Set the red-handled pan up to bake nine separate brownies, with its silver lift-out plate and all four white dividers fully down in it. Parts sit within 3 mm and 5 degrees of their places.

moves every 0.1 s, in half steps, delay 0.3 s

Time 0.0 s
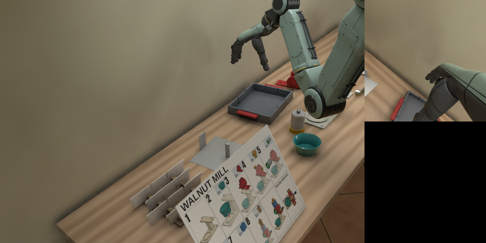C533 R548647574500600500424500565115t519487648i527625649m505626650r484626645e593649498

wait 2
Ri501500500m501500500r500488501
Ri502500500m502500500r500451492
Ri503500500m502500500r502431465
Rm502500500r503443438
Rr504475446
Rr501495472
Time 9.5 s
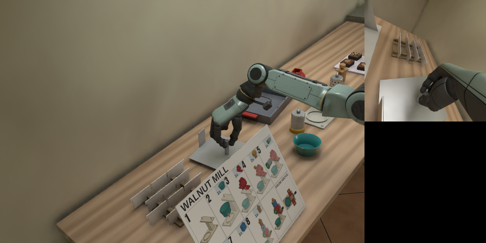C533 R519691514500600500401500486005t519544649i528569648m505567647r487549580e609631462

R544474567498544500500
R550480576498552500500
R554484581500556500500
R556488583500556500500
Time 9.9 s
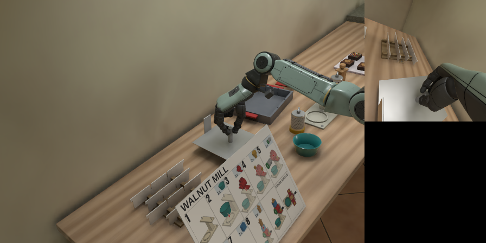C533 R524683522500600499400500504005t519544649i528569648m505567647r487549580e611631461

R557490585502556501500
R559490584502558501500
R561490584502558500500
R561490586502556500500
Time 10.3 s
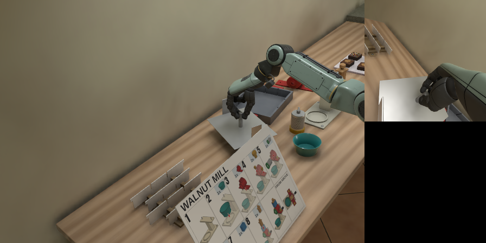C533 R536680539499600498410500544005t519544649i528569648m505567647r487549580e615632461

R560490588502556500500
R556488597502552500500
R549486605502548500500
R538488608502540500500
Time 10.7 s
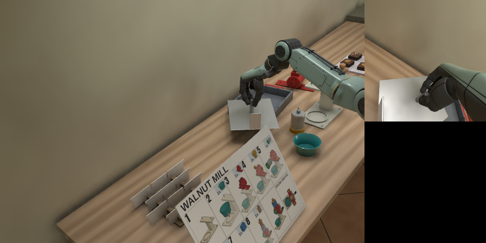C533 R549678558497600499438499578005t519544649i528569648m505567647r487549580e615631464

R528492602502532500500
R522498585502524500500
R514504564502518500500
R507512537502510500500
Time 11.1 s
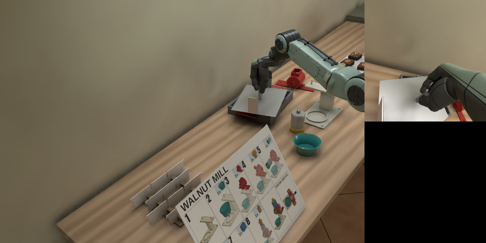C533 R560676580496600500470499595005t519544649i528569648m505567647r487549580e612628475

R503514514502504500500
R500510500
hold
R500496500502500500500
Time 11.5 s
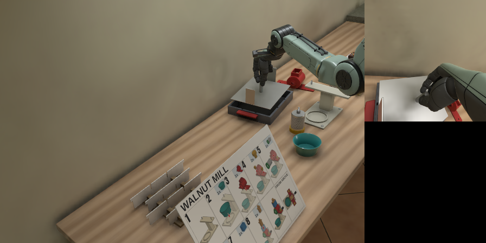C533 R563678595496600500484499599005t519544649i528569648m505567647r487549580e609623486

R500496500
hold
hold
hold
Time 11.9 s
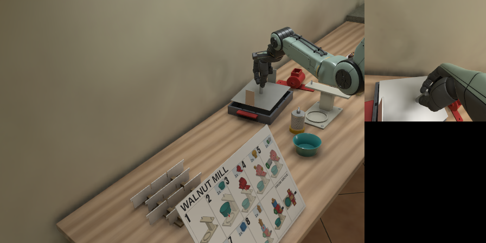C533 R563680596496600501484498599005t519544649i528569648m505567647r487549580e609623486

R499500496504500499500
R500504494508502500500
R501506496509502502500
R499506496
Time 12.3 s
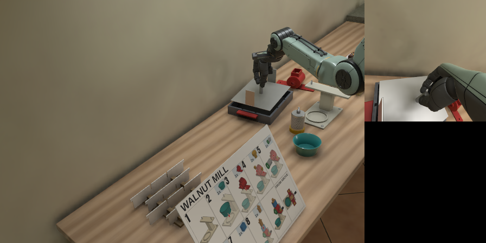C533 R563680596496600501484498599005t519544649i528569648m505567647r487549580e609623486

R500508498
R500508500502500500500
R500506500
R501506498
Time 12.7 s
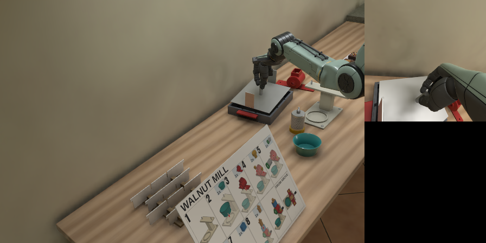C533 R563682595495600506485493599005t519544649i528569648m505567647r487549580e609624483

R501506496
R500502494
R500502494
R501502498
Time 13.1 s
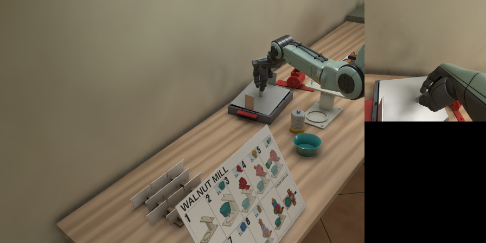C533 R563684595495600507485493599005t519544649i528569648m505567647r487549580e609625483

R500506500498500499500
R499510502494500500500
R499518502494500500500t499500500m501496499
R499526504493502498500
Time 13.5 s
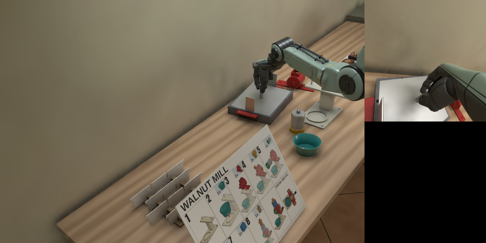C533 R563686594495600507485493599005t519544649i528569648m505567647r487549580e610625482

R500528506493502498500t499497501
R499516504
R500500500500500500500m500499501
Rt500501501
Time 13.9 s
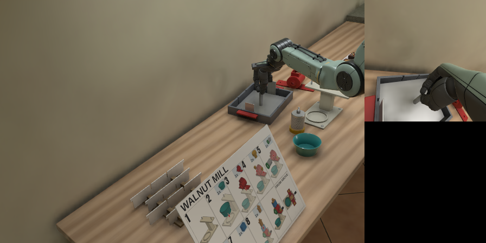C533 R563689595496600502486497599000t517548648i528565647m506560644r487549580e608623486

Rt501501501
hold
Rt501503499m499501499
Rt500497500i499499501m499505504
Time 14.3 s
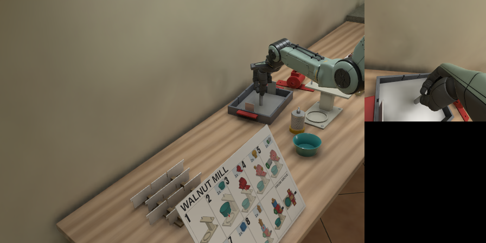C533 R563690595497600501486498599000t517546649i528565647m506558644r487549580e608622487

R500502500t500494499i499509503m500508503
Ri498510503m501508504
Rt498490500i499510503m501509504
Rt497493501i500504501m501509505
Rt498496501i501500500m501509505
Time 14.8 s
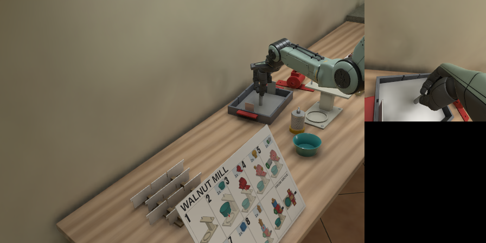C533 R563690595497600501486498599000t518544649i527567648m506559644r487549580e608622487

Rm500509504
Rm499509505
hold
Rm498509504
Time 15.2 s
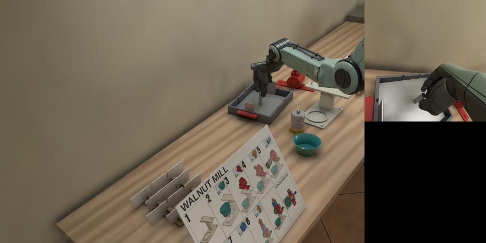C533 R563690595497600501486498599014t516535649i527575650m507562645r487549580e608622487

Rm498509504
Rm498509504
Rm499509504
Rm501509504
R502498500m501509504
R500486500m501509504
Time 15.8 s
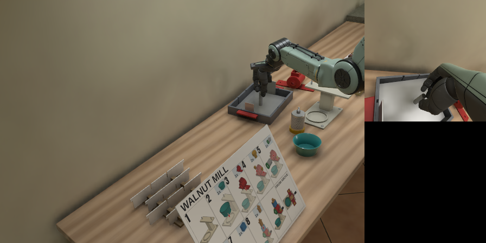C533 R563689595497600501486498599016t516535649i527575650m505565646r487549580e608622487

R491474488500498500500t500501500m501507503
R478464471500496500500t500501499m500500501
R460470442498492499500m499498500
R444482417498490499500m499497499
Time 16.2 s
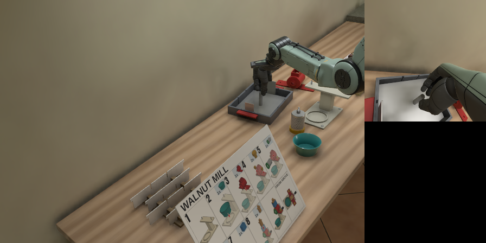C533 R563687595497600501486498599020t516535649i527575650m506575650r487549580e608623487

R434494401498488499500
R428500397498486499500
R426500395498486500500
R426500395498486500500
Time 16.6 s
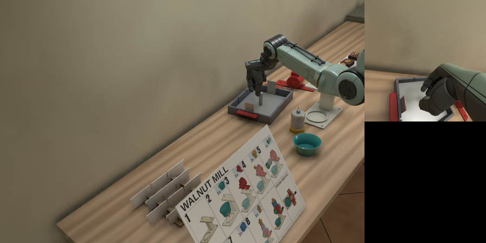C533 R553682580497600501480499598019t516536649i527575650m505573650r487549580e608626478

R428500395496486499500
R426502395496486499500
R426502395496486499500
R426500395498486499500
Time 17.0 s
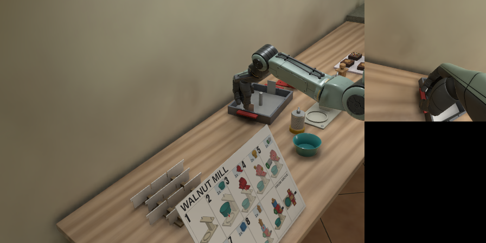C533 R537681557498600500470500595018t516536648i527575650m505573650r487549580e608630466

R425500393496486499500
R428500395496484501500
R426500395496484501500
R426502395498486499500
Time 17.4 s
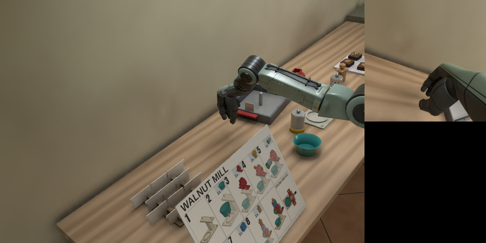C533 R521681534500600498460501592018t516536648i527575650m505573650r487549580e607631459

R426502395498486499500
R426504395496486499500
R426504395496486499500
R426504395498486499500
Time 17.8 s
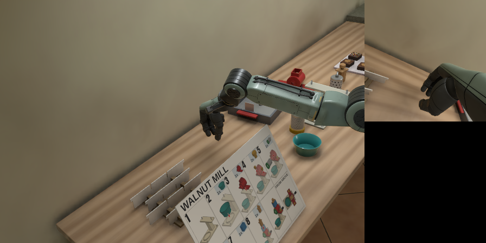C533 R505682510501600497450503587018t516536648i527575650m505573650r487549580e603631454

R426504395498486500500
R426504395498486500500
R426504395498486499500
R426502397498486499500
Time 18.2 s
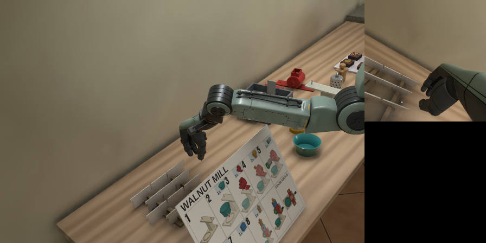C533 R489683486503600496441505581018t516536648i527575650m505573650r487549580e594629451

R432504402498486500500
R438508409498488500500
R451514430498492500500
R468524455498494500500
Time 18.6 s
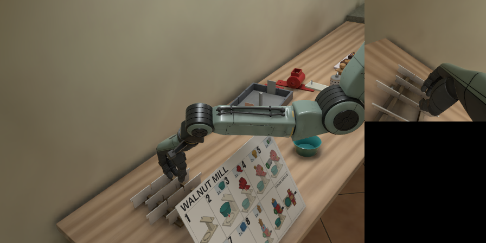C533 R472684463505600496433506574018t516536648i527575650m505573650r487549580e581624445

R484536477498496500500
R494542493
R500540502
R502534501
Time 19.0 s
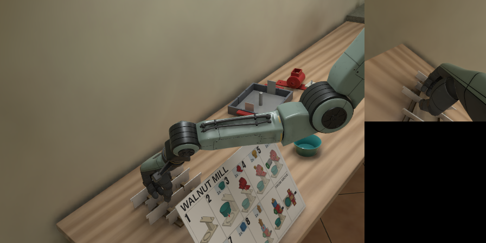C533 R463688449505600496429507570018t516536648i527575650m505573650r487549580e571617440

R502520500
R500506500
hold
hold
